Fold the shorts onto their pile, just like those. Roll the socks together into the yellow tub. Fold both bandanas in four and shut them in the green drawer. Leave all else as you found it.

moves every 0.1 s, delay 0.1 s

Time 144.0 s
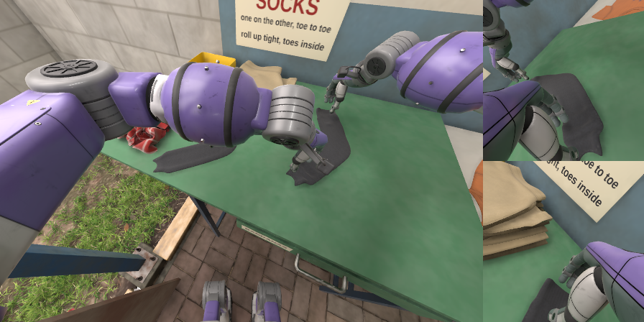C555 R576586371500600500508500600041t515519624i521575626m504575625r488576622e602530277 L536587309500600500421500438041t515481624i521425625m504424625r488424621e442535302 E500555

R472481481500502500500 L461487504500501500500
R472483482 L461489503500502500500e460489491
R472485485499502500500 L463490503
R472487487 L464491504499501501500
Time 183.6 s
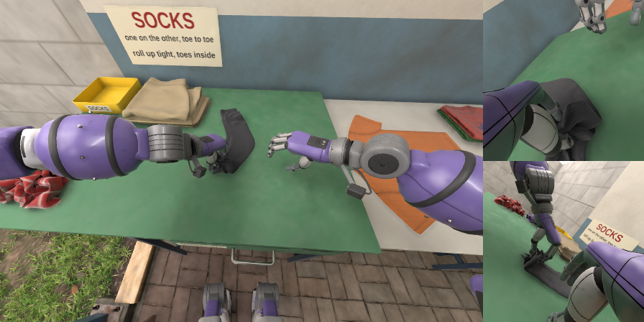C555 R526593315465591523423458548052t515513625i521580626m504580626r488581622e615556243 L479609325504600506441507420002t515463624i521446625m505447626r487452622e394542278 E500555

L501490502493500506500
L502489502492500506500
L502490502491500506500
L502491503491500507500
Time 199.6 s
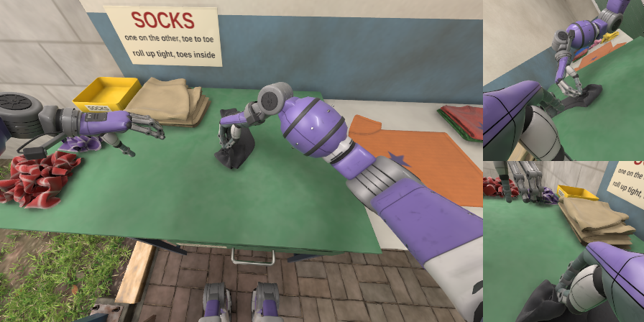C555 R486602337480594473423502563000t515549620i520556624m504557624r488554622e567572285 L428588326534593514414537466092t515507624i521400626m504400625r487399622e374531246 E500555

R504507505
hold
R501501501
hold
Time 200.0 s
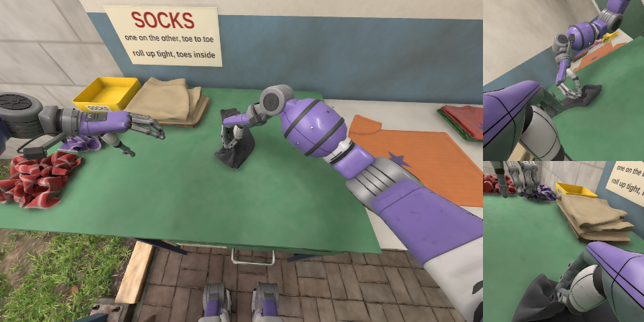C555 R488605338480594473423502563000t515549620i520556624m504557624r488554622e567572284 L428588326534593514414537466092t515507624i521400626m504400625r487399622e374531246 E500555

hold
L509501499499497501500t500499500i500501500m500501500r500501500
L519502497499493502500t500495501i500502501r500503500
L523502496499492503500t500498500i500501500m500502500r500502500
L522502497499492503500t500496501i500502500m500501500r500502500
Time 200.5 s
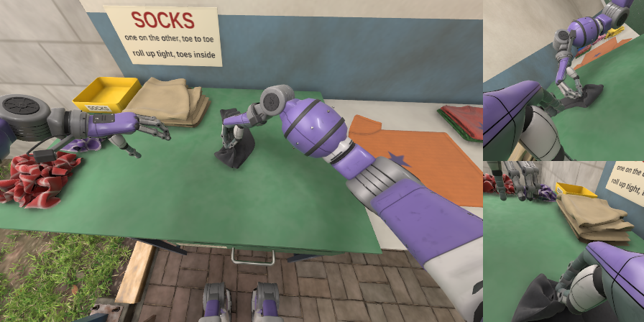C555 R488605338480594473423502563000t515549620i520556624m504557624r488554622e567572284 L433588325531594515415535460089t515504625i521400626m504400625r487401622e374531245 E500555

L523503497499492502500t500489502i500506501m500503500
L523504497499492502500t500499500i500497499m500503500r500502500
L523504497499492502500t500502499i500494498
L523504498498493502500t500504498i500492497m500502500r500503500
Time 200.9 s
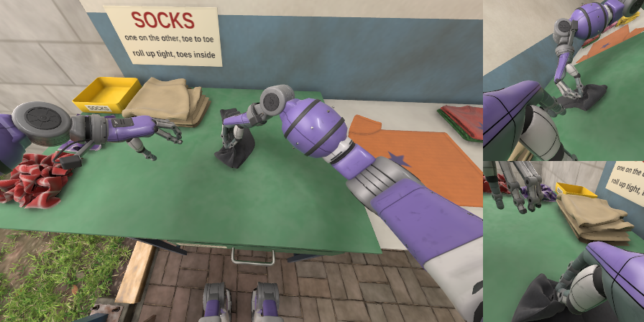C555 R488605338480594473423502563000t515549620i520556624m504557624r488554622e567572284 L443590324526595516420530449079t515499626i521407628m504404625r487403622e374530245 E500555

L524504498498493503500t500501499i500494498r500502500
L524505498498492503500t500499500i500498498m500502500r500502500e505494516
L524505498498492502500t500498500i500498499m500501500e506493518
L524505498498493502500t500492501i500497499m500502500e506500517
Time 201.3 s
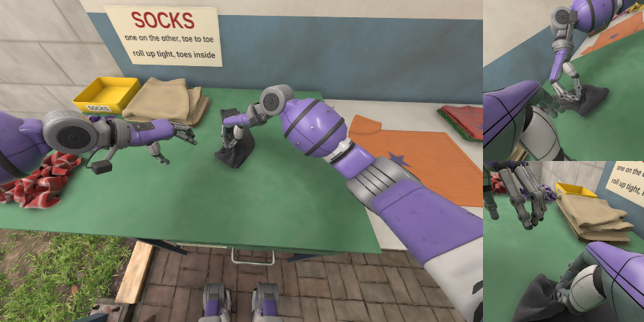C555 R488605338480594473423502563000t515549620i520556624m504557624r488554622e567572284 L453592323520597516425526439081t515501625i521404627m504406625r487405622e375529250 E500555

R500500500499500501500 L525506498498493502500t500499500i500497499r500501500e507508517
R501500501498500502500 L526507498499491502500t500500499i500502499m500502500r500502500e509512519
R502500502497500502500 L528508498499491501500t500502499
R503500503497500502500 L529508499499491501500i500504500m500501500
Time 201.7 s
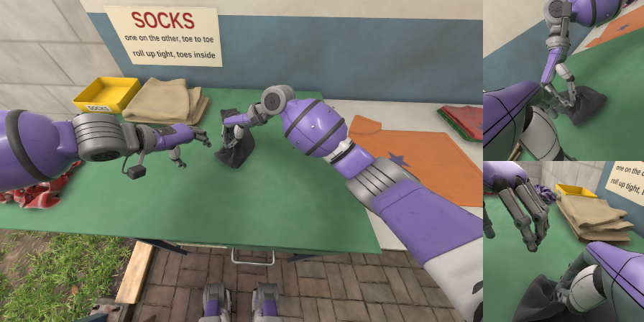C555 R488605338478593471423502563000t515549620i520556624m504557624r488554622e567572284 L464595322515598515432522430077t515498624i521404626m504407625r487407622e379531258 E500555

R503500504498500502500 L527508500499491501500t500498500i500501500r500501500
R504501504498500502500 L525509499499492501500t500499500i500503500m500501500r500501500
R504500504497500502500 L521508500499495501500t500497500i500501500
R504500504497500502500 L517507501498497501500t500500501i500503500m500501500r500501500
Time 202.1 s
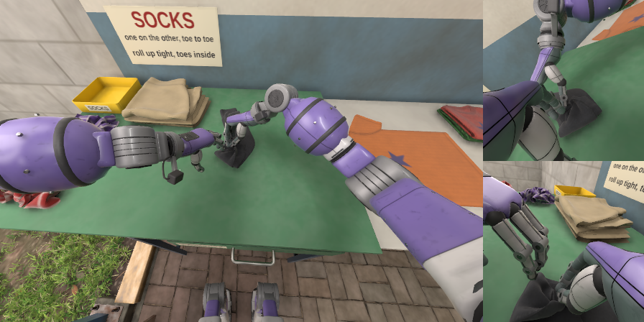C555 R490605340475591467423502563000t515549620i520556624m504557624r488554622e567572285 L476599321512598515440519422075t515497624i521407625m504408625r487408622e385538268 E500555

R504500505498500502500 L511508502499498501500t500501500
R505500505498500501500 L508508502t500501500
R503500503 L507507502
R501501501499500500500 L506507502
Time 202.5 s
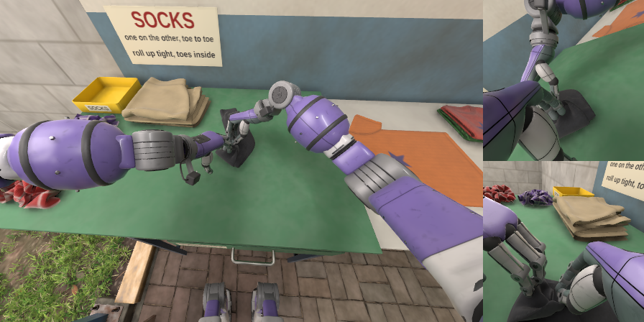C555 R491604342474589464422503563000t515549620i520556624m504557624r488554622e566571285 L480602322511598514442518421073t515497624i521409625m504409625r487409622e390542274 E500555

R500500500 L505507502
L503506503
L503505503
L502505503
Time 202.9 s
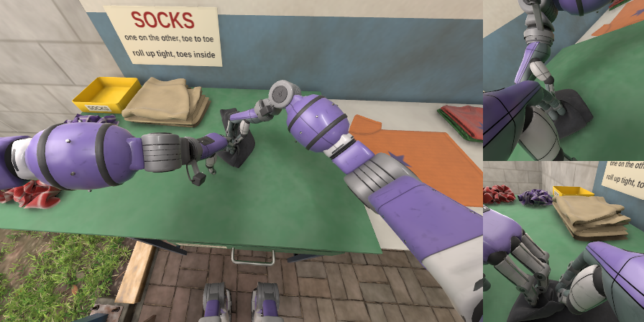C555 R491604342473589463422503563000t515549620i520556624m504557624r488554622e566571286 L482605323510598514442518421073t515497624i521409625m504409625r487409622e392544275 E500555

L501503502
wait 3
Rt502508497i500491497m500496499
Rt501506498i500492497m500497499
Rt501501499i500495498m500498499r500501500
R500500500501500500500t500492502i500500499m500501500r500504500
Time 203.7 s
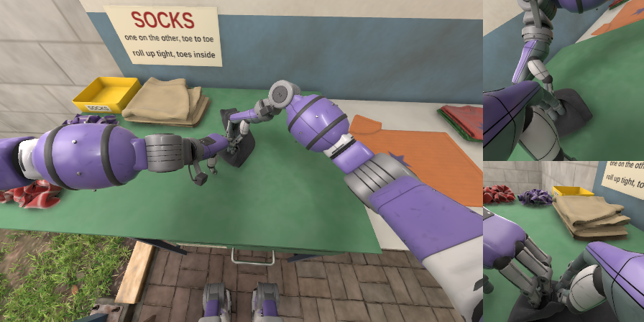C555 R491604342473589463422503563000t515548621i521556625m504557625r488554622e566571286 L483606324511598514442518421073t515497624i521409625m504409625r487409622e393545276 E500555

Rt500484504i500506501m500506501r500509500
Ri500504501m500504501r500506500
Rt500487502i500508501m500507501r500508500
Rt500496500i500502500m500502500r500502500
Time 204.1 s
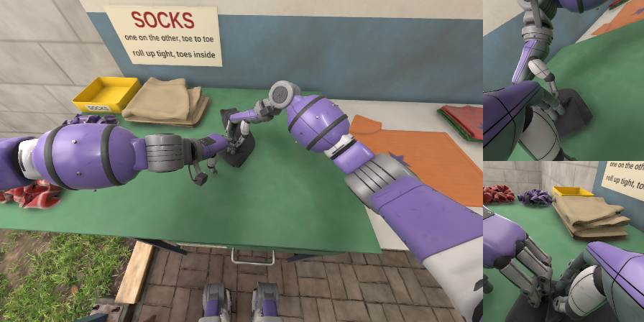C555 R491604342473590464422502563012t515534624i521560625m504561625r488561622e566571286 L483606324511598514442518421073t515497624i521409625m504409625r487409622e393545276 E500555

R500500501t500493500i500507500m500506500r500506500
R501500501501500499500t500498500i500502500m500501500r500502500
Rt500494500i500506500m500506500r500506500
R501499501t500498500i500502500m500502500r500502500
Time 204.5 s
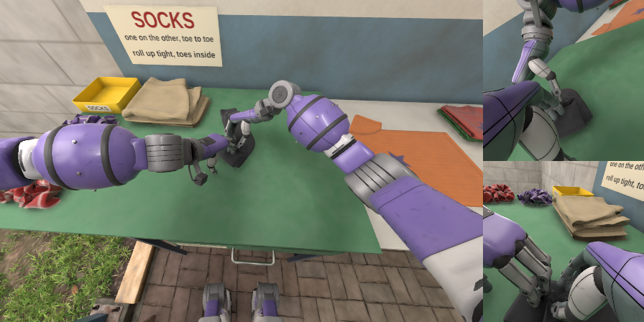C555 R492604342474590465422502563024t515527624i521566625m504566625r487567622e566571286 L483606324511598514442518421073t515497624i521409625m504409625r487409622e393545276 E500555

R501496502502500499500t500495500i500505500m500505500r500505500
R503492503504500499500t500498500i500502500m500502500r500502500e506494502 L500501500
R506489505504501499500t500496500i500504500m500504500r500504500
R508487507504501498500i500502500m500502500r500502500
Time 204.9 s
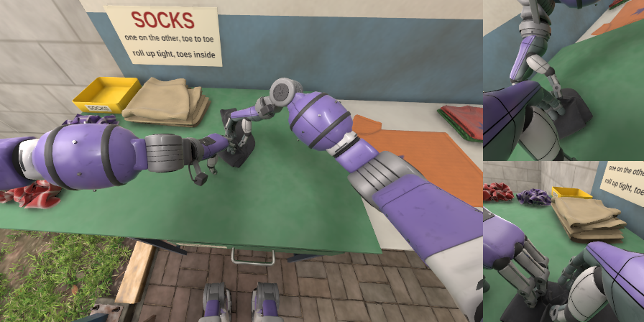C555 R493602343475592468423501563033t515523624i521571625m504571625r487571622e568570286 L483606324511598514442518421073t515497624i521409625m504409625r487409622e393545276 E500555

R509487506505500498500t500497500i500503500m500503500r500503500
R509488503505500499500t500498500
R511491499507499500500
R513494496509498502500t500499500
